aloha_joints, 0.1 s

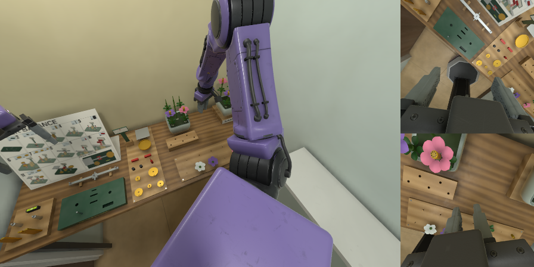R joints 150 21 -37 104 21 -41 -36, 413 -535 208, 10 -1 -99, -7 -100 0, 24. L joints 141 -7 29 62 16 -96 58, 565 38 404, 0 0 -100, 0 -100 0, 94. Torso joints 830. Base. Head -55 52. Camera 94 -61 730, 35 -50 -79, -82 -58 0
[2.460, -0.126, 0.503, 1.088, 0.284, -1.675, 1.017, 1.00, 2.621, 0.369, -0.642, 1.823, 0.373, -0.717, -0.622, 0.25, 0.830, 0.000, 0.000, 0.000, -0.958, 0.911]

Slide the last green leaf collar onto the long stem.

[2.461, -0.126, 0.503, 1.089, 0.284, -1.674, 1.017, 1.00, 2.693, 0.472, -0.733, 1.927, 0.272, -0.597, -0.822, 0.25, 0.830, 0.000, 0.000, 0.000, -0.956, 0.911]
